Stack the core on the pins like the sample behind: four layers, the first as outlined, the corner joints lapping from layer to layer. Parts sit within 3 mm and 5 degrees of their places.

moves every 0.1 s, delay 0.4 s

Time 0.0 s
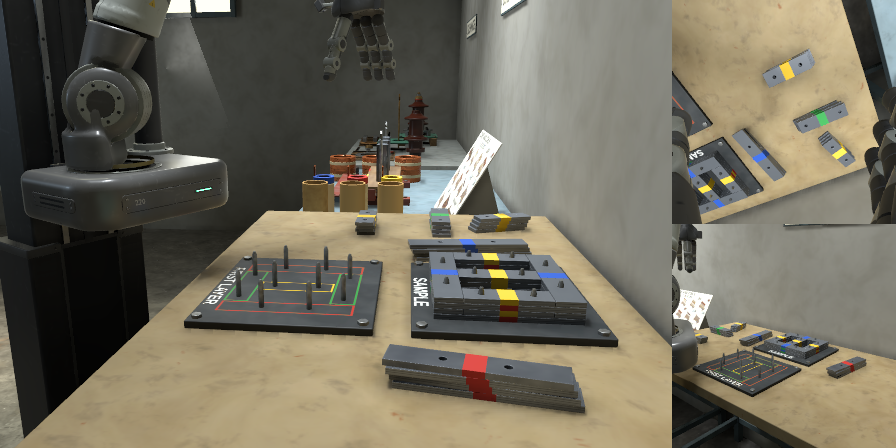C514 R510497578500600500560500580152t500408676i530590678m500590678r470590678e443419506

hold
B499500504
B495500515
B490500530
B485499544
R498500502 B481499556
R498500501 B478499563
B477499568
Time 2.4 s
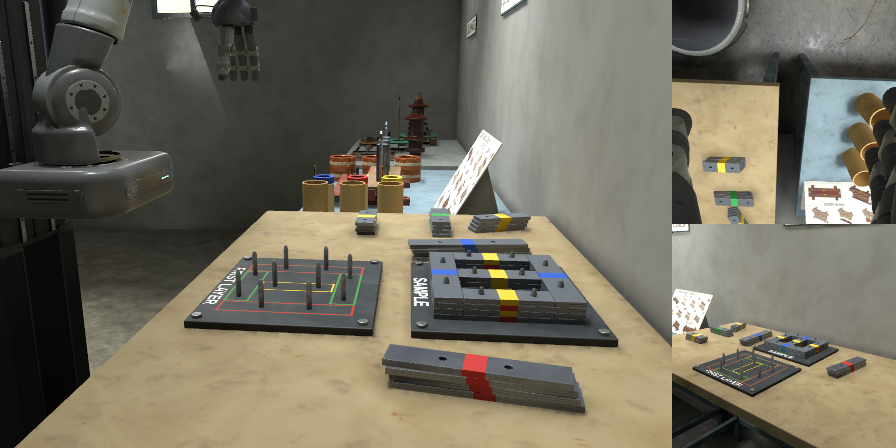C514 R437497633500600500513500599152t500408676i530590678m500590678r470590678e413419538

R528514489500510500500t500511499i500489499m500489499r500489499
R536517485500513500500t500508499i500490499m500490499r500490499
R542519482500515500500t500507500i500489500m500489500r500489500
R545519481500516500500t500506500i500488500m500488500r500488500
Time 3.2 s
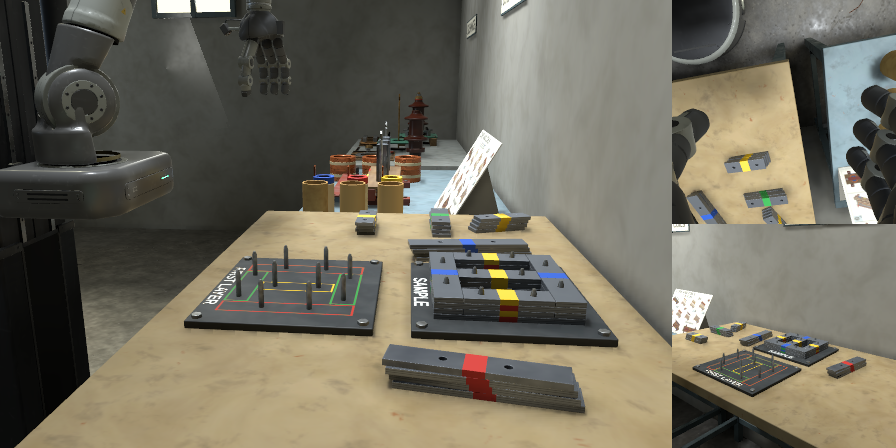C514 R459507624500600500541500591120t500425676i530568678m500568678r470568678e419420536

R545519481500516499500t500510500i500488500m500488500r500488500
R545519482501516499500t500510500i500488500m500488500r500488500
R545519482501516499500t500511500i500488500m500488500r500488500
R544520482500516500500t500511500i500488500m500488500r500488500
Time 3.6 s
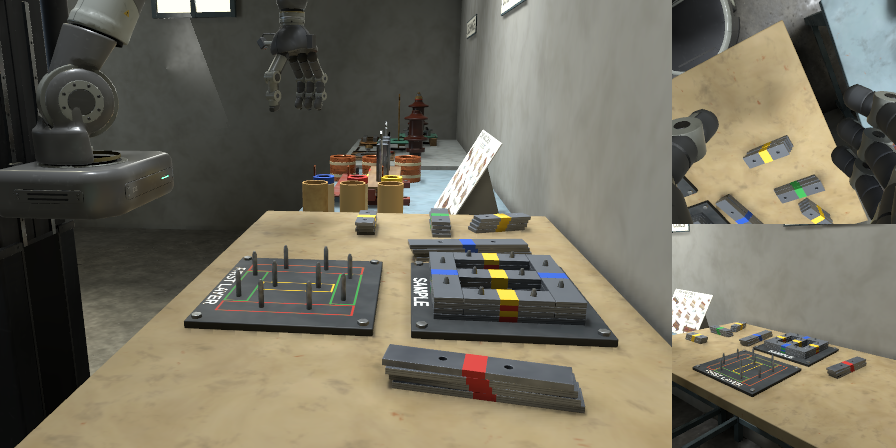C514 R479516615500600500563501577097t500433676i530554678m500554678r470554678e426423536

R545519482500517500500t500511500i500488500m500488500r500488500
R545520482500517499500t500512500i500488500m500488500r500488500
R545519481500516499500t500512500i500488500m500488500r500488500
R544519481500516499500t500512500i500488500m500488500r500488500
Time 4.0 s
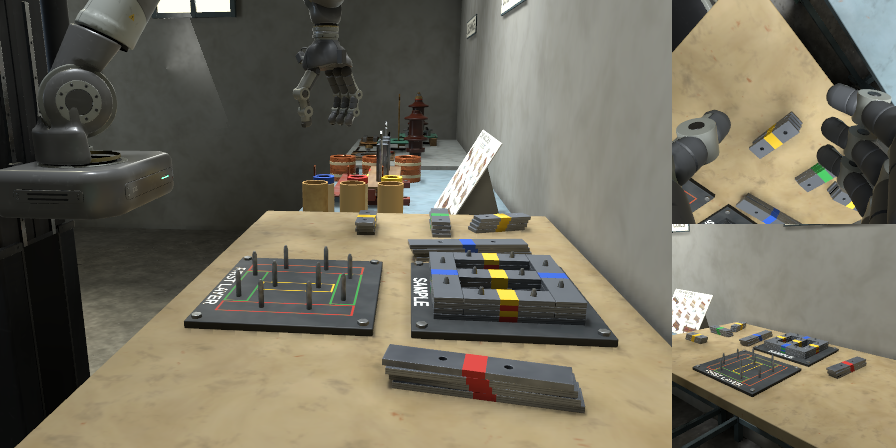C514 R499525607500600500581500559072t500445676i530540678m500540678r470540678e436428536

R545519482500517499500t500512500i500495500m500495500r500495500
R545519482500517499500t500512500i500495500m500495500r500495500
R544520482501516500500t500512500i500498500
R545520482501516499500t500512500m500498500r500498500
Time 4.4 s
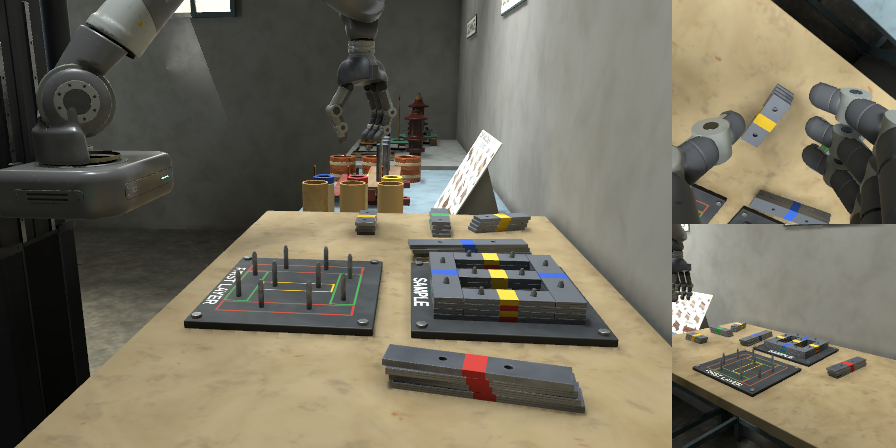C514 R519533598500600500593501536045t500457676i530526678m500526678r470526678e447436538

R545519482500517499500t500502499i500498499m500498499r500498499
R541519483500515499500t500507498i500495499m500495499r500495499
R537520485500513499500t500502500i500499500m500499500r500499500
R529519488500511499500t500507499i500498500m500498500r500498500
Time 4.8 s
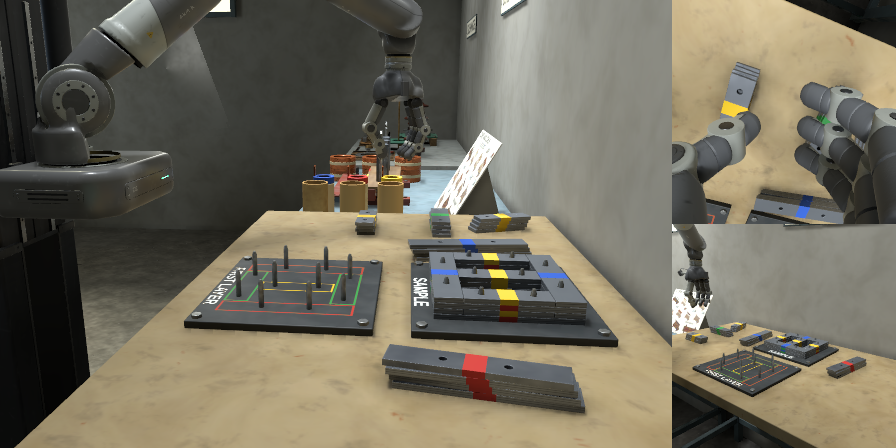C514 R539542590499600500599501511027t500471676i530521678m500521678r470521678e458448539

R520519492500508499500t500501501i500502501m500503501r500503501
R510517496t500502500i500500499m500501500r500501500
R504516498500501499500t500500501i500502500m500502500r500502500
R501511500m500501500r500501500
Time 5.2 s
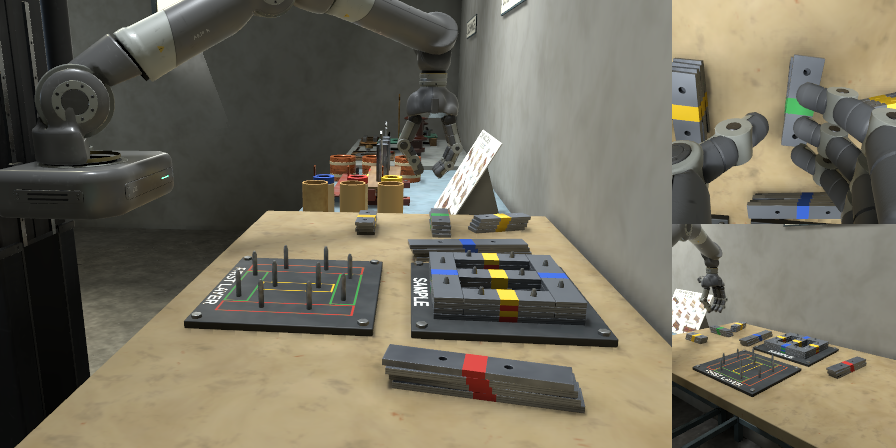C514 R555551583499600500599501490020t500475675i530519678m500519678r470519678e468463541

R500507500
hold
R499500500
hold
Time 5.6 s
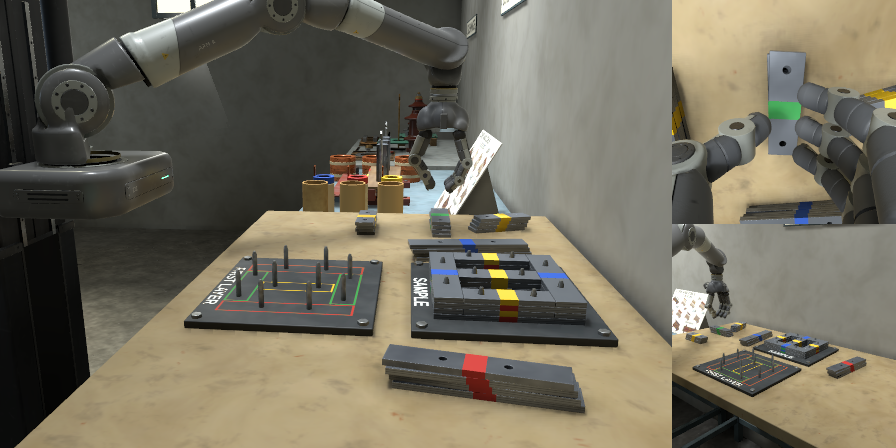C514 R558558582500600500599500486020t500477676i530520677m500520678r470520678e471467541

R500500500
R500501500
R501505499
R503510499
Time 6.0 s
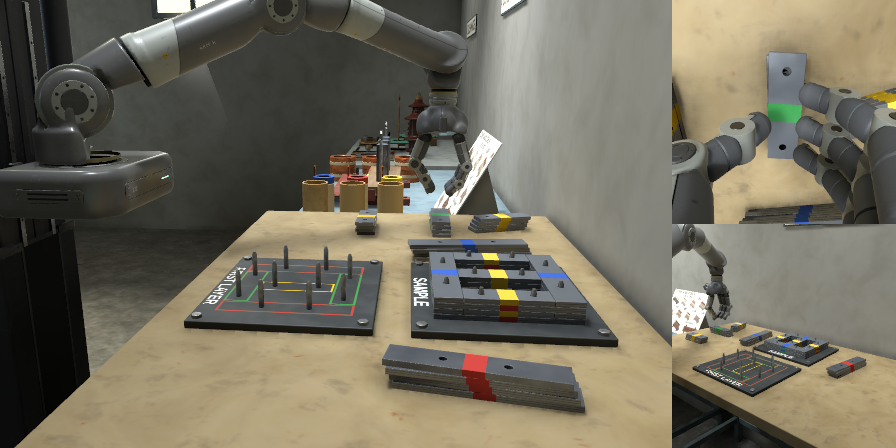C514 R558559582500600500599500486020t500477676i530521678m500520678r470520678e471467541

R503519499
R502526500
R501523500
R500514500
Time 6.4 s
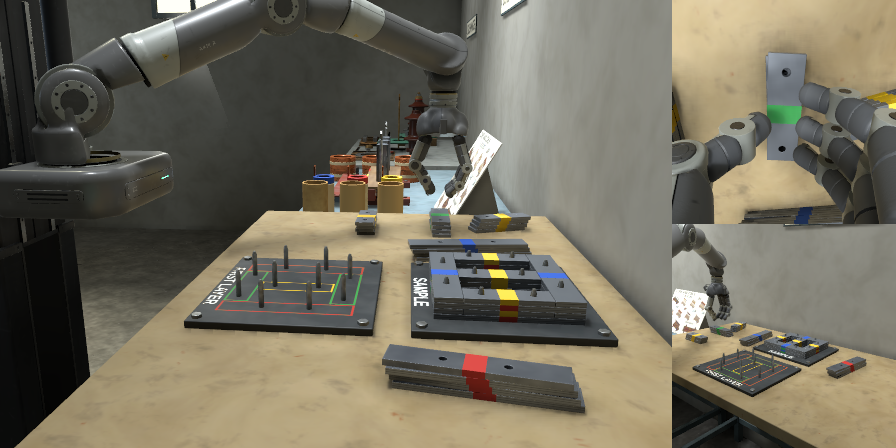C514 R559561582500600500599500486020t500477676i530521678m500520678r470520678e471469541

R500506500
hold
hold
R500501499t500505500i500496500m500495500r500495500
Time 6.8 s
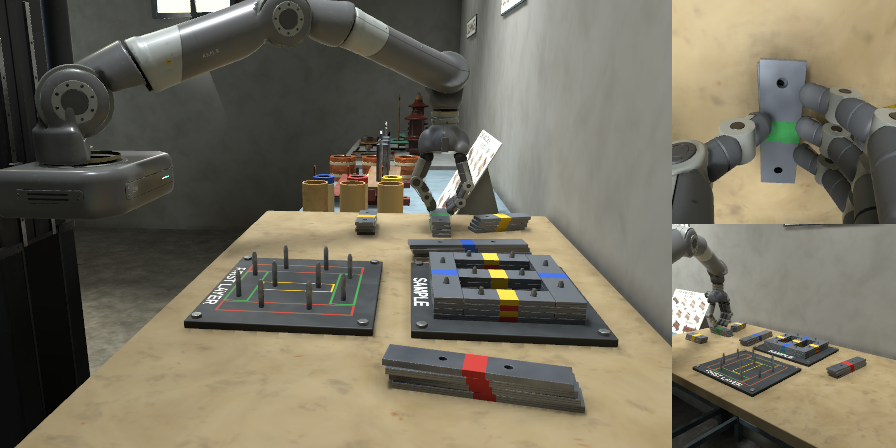C514 R559570582500600500599500486020t500477676i530521678m500520678r470520678e473473541

hold
hold
Rt500501500i500501500m500499500r500499500
Rt500508497i500497499m500496498r500496498
Rt500515494i500493498m500492497r500492497
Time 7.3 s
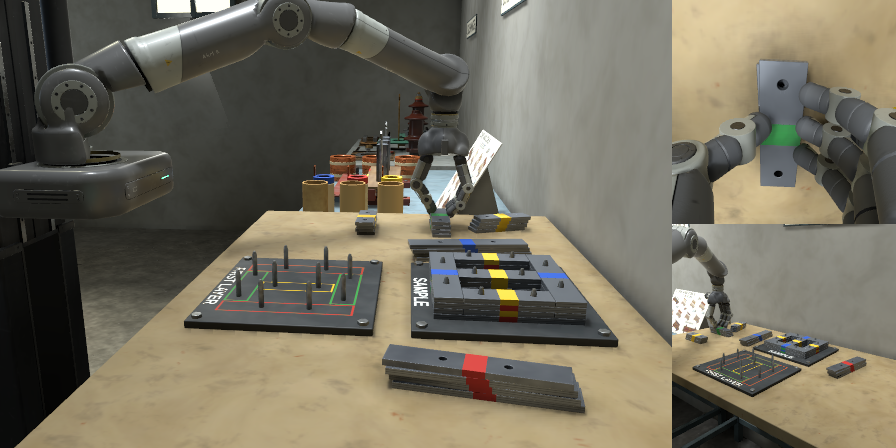C514 R559570582500600500599500486017t500478676i530519678m500519678r470519678e473473541

Rt500521490i500489496m500488495r500488495
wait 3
R500496500
R499489500
R499477499
R497470495
R494475487
R489486478
